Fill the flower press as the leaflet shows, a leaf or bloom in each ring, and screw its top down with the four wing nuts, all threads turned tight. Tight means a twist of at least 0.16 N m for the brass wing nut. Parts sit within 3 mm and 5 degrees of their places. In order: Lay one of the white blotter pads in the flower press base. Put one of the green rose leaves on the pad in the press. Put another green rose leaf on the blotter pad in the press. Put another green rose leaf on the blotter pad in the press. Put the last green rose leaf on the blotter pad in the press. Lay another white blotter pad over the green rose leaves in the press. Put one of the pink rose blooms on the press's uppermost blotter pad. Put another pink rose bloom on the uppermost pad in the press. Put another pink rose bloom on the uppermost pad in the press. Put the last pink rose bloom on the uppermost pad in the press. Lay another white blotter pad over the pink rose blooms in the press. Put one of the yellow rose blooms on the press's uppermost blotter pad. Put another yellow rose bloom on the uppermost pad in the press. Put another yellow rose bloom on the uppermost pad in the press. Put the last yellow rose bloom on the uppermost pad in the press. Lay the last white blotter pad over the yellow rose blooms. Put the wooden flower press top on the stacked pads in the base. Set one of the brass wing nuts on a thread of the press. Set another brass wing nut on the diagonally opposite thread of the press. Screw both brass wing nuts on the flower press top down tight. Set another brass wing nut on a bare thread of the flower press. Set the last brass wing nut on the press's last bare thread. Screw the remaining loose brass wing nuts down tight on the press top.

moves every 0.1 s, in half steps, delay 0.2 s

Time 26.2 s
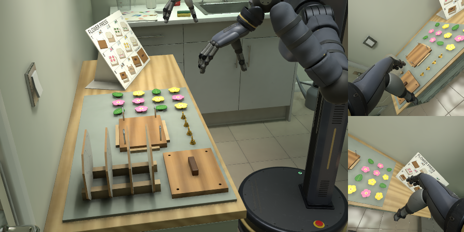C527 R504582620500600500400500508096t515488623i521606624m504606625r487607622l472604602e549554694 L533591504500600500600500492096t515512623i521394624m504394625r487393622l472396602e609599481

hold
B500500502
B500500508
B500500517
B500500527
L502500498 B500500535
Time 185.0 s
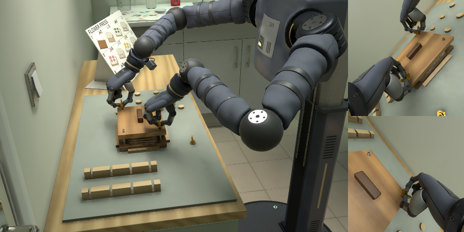C527 R449638541497600504411499454002t519534607i520556608m506545563r490543556l478542551e499583627 L484639503498600500599502484002t517466606i518444608m506455563r490457556l478458551e545600427

R500502500500534500500 L500502500500534500500
R500502502500558500500e486506463 L500502502500560500500
R502502502500578500500 L498502502502580500500
R502502504500584500500 L500502504502586500500e501456480
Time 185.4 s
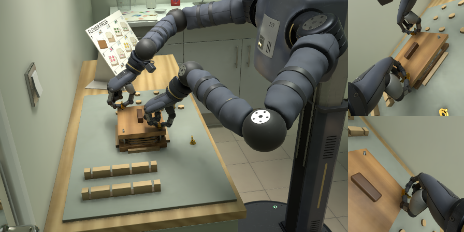C527 R449639541497600504406499465002t519533607i520555608m506545563r490543556l478542551e499584625 L484640503498600500596502471002t518466606i518444608m506455563r490457556l478458551e547599425

R502502504500582500500 L500502504500584500500
R502502502500580500500 L500502504500582500500
R504502500500580498500e491514424 L500502502500580498500
R504502500502582498500e493506422 L500502502500582498500
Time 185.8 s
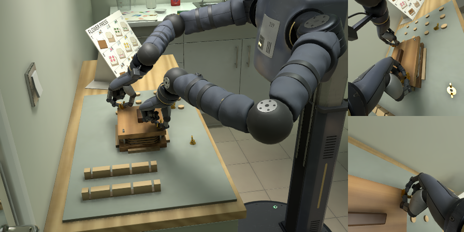C527 R450639542500600504405499532002t519533607i520555608m506545563r490543556l478542551e496588608 L483640504498600501555502416002t518466606i518444608m506455563r490457556l478458551e546590421

R504502500502586498500e491486420 L502502502500588500500
R504502498502590500500e491466420 L502500502502592500500
R504502498502592500500e495460420 L502500502500594500500
R504500498500574500500e499468440 L502500502500576500500
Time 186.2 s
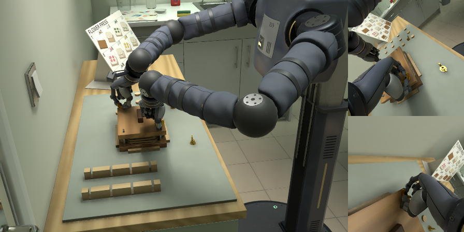C527 R451640542503600503443499582002t519533607i520555608m506545563r490543556l478542551e494585591 L484640505500600502493502400002t518466606i518444608m506455563r490457556l478458551e536591430

R502500500500536500500 L502500500500538500500
hold
L500500500498502500500
R500500500
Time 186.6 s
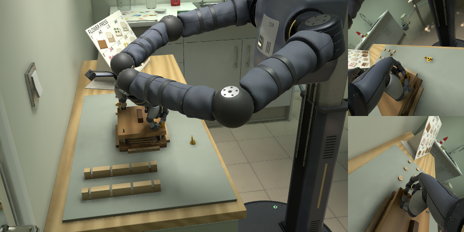C527 R451640541504600502482498598002t519533607i520555608m506545563r490543556l478542551e494581584 L484640505501600503452503413002t518466606i518444608m506455563r490457556l478458551e530590437

Rt501507496i499494496
R500498498498498502500t501504498i500496498 L500498500500496502500t500497499i501504498
R500496496496492506500t500501500i500499500e497490514 L502496498496492502500t500499500i500501500
R500492496494470506500t500498500i502501500e491470532 L502492498492470502500t500501500i500499500
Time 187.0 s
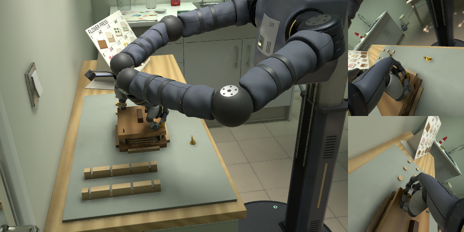C527 R451640541504600502481498598002t519533607i519556608m506545563r490543556l478542551e494581584 L484640505501600502451502413002t518466606i518444608m506455563r490457556l478458551e530590437

R498486498492434502500t500496501i501502499e491462564 L500486498490434502500t500503500i500498500
R498482500492410496500t500495501i501503499e493464582 L500482496492410502500t500504499i500496499
R500482502492406494500t499497500i499505499m500499502r500499502l500499501e500470588 L500482498492404502500t500504500i499494499m500501502r500501502l500501501
R500482500494408494500t499500499i499504499m500499506r500500504l500499504 L500482500492406500500t500501500m500501505r500503503l500502504
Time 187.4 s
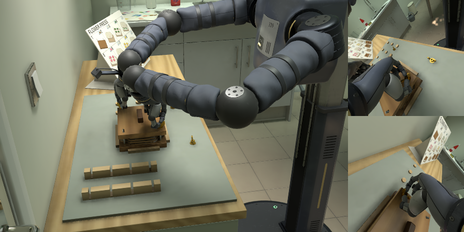C527 R451638541501600499457502590005t519531607i520558609m506545563r490543556l478542551e492576591 L484638504500600497475497403004t518467607i518442609m506455563r490457556l478458551e534589432

R498484500496410494500i499503499r500499503l501498504 L500484500494410498500m500500506r500502507l501502506
R496490500496410492500i498501498m500500506r500499506l500500504 L500490498494410498500m500500506r500500505l501500504e515500485
R496492498498410492500t499501500i498499499m500500505l500500502 L502494498494410496500m500500505r500500503l501500502e504510500
R498496500500408492500m500500504r500499505l500500502 L502496498496406494500m500501505r500500502l500500502
